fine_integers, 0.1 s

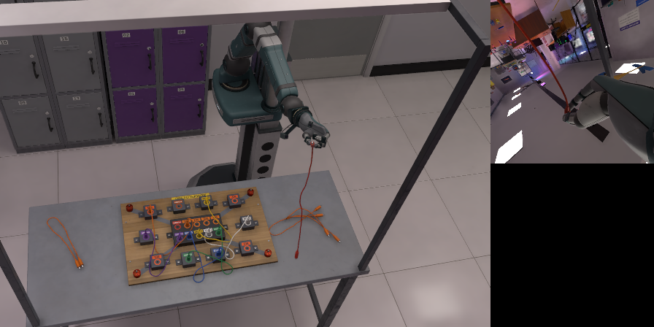R 32 738 663, 52 76 39, -83 56 0, 1, tips 13 36 124, 16 59 125, 7 44 65. Base. Camera 619 1688 1846, -24 -59 -77, -96 25 10
3206,73761,66276,-5687,10750,8549,52,1303,3590,12435,1580,5874,12476,689,4412,6512,0,0,0

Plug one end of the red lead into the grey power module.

3204,73756,66282,-5684,10754,8542,25,1381,4143,12294,1686,5492,12413,684,4458,6476,0,0,-2
